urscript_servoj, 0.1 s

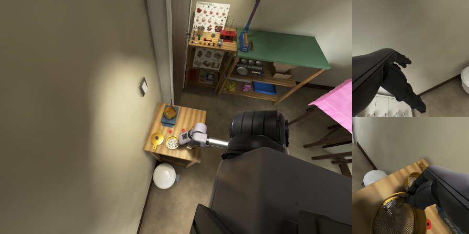R joints -40 14 118 27 -52 -33, 207 -279 80, -10 -6 -99, 84 54 -12, 0, tips 14 40 124, 21 50 126, 5 51 124, -12 42 56, -28 41 51. L joints -56 0 131 -14 -39 22, 170 295 165, 0 0 -100, -97 -25 0, 96, tips 15 12 123, 26 -105 124, 5 -106 125, -16 -106 122, -40 -102 103. Torso joints 781. Base. Head -67 63. Camera 184 -58 944, 17 -41 -89, -92 -39 0
servoj([-0.6931, 0.2363, 2.0650, 0.4748, -0.9002, -0.5838]) # right
rq_move(255) # right
set_thumb([0.014, 0.040, 0.124]) # right
set_index([0.021, 0.050, 0.126]) # right
set_middle([0.005, 0.051, 0.124]) # right
set_ring([-0.012, 0.042, 0.056]) # right
set_little([-0.028, 0.041, 0.051]) # right
servoj([-0.9799, -0.0030, 2.2836, -0.2378, -0.6852, 0.3810]) # left
rq_move(0) # left
set_thumb([0.015, 0.012, 0.123]) # left
set_index([0.026, -0.105, 0.124]) # left
set_middle([0.005, -0.106, 0.125]) # left
set_ring([-0.016, -0.106, 0.122]) # left
set_little([-0.040, -0.102, 0.103]) # left
set_torso([0.781])
set_base([0.000, 0.000, 0.0000])
set_head([-1.1705, 1.1061])

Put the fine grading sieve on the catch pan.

servoj([-0.6823, 0.2984, 2.0740, 0.4995, -0.9023, -0.5310]) # right
set_thumb([0.022, 0.078, 0.102]) # right
set_index([0.019, 0.027, 0.115]) # right
set_middle([0.005, 0.035, 0.115]) # right
set_ring([-0.012, 0.043, 0.056]) # right
set_little([-0.027, 0.040, 0.051]) # right
servoj([-0.9790, -0.0049, 2.2834, -0.2375, -0.6853, 0.3790]) # left
